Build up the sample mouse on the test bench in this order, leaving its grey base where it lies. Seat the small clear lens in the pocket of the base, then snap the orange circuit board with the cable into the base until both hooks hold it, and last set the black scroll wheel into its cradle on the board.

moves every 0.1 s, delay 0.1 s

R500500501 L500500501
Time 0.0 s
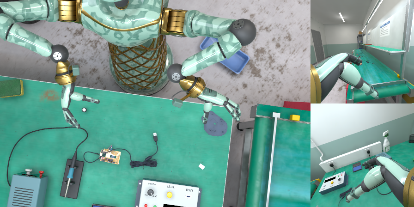C584 R445749271570550450437511423081t513490603i518589604m503590605e383713338 L549741266528561426406533491080t513510603i518411604m503411605e559710324

Lm500501500
Li498500500m500516499
Li497500500m500537488
Li496500500m501547468
Li497500500m502536463
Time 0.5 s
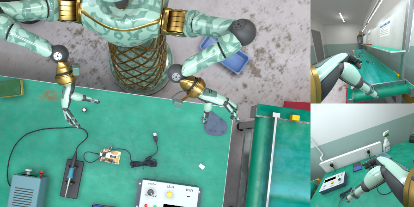C584 R445749271570550450437511423081t513490603i518589604m503590605e383713338 L549742266528561426406533491074t513510603i516411604m503437600e559710324

Li498500500m501517472
hold
Lm500502494
Lt500499500i500501500m500500496
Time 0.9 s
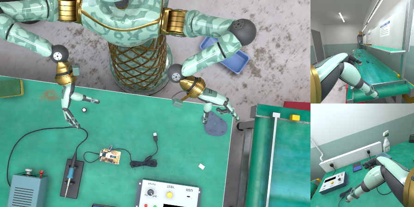C584 R445749271570550450437511423081t513490603i518589604m503590605e383713338 L549742266528561426406533491060t513510603i513411604m505463566e559710324

R492500503500501501500 L499507496502503501500t500492501i499508501
R480499504501503504500 L499518487505508502500t500489498i499511497
R474499505503506508500 L500528479507511504500t500486492i500515489
R474499505505508511500e496501509 L500533475509513505500t500487487i501512487
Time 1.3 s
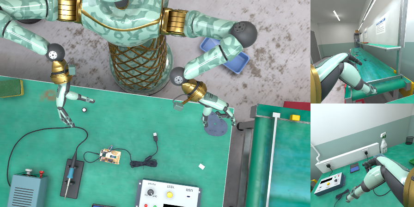C584 R440749272566554448434509425081t513490603i518589604m503590605e382714341 L549747261521566428405531500046t513501603i512422603m505463563e560711323

R473498505506508513500e495505505 L500536473510514505500t500490489i501509490
R471499505507507514500e494508504 L500537472510514505500t500490493i500509496
R472499505507507514500e496506502 L499537472510514505500t500497500i499500500
R475499505505507514500e500501499 L499536472511514505500t500491497i501509497m501500498
